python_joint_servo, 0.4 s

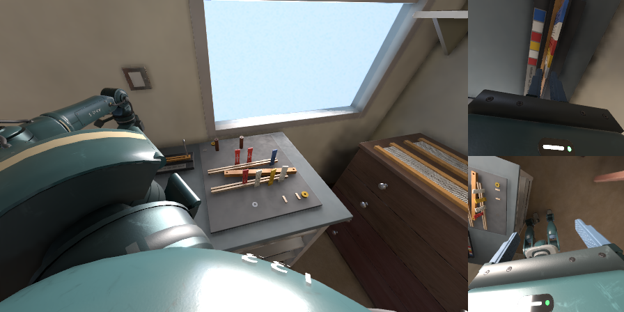R joints 150 30 -117 91 -41 98 -128, 390 -145 473, 0 0 -100, 0 -100 0, 110. L joints 103 118 -103 78 -96 88 -70, 147 717 132, -1 0 -100, 51 86 0, 16. Torso joints 453. Base. Head 47 42. Camera 86 61 548, 51 54 -67, 73 -68 0
right.servo_j([2.610, 0.527, -2.041, 1.587, -0.714, 1.715, -2.235])
right.gripper.move(0.110)
left.servo_j([1.803, 2.053, -1.798, 1.362, -1.681, 1.535, -1.216])
left.gripper.move(0.016)
torso.move(0.453)
base.move(0.000, 0.000, 0.000)
head.move(0.821, 0.734)

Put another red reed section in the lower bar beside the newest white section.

right.servo_j([2.609, 0.527, -2.041, 1.589, -0.715, 1.714, -2.235])
left.servo_j([1.825, 2.003, -1.754, 1.539, -1.686, 1.622, -1.011])
left.gripper.move(0.020)
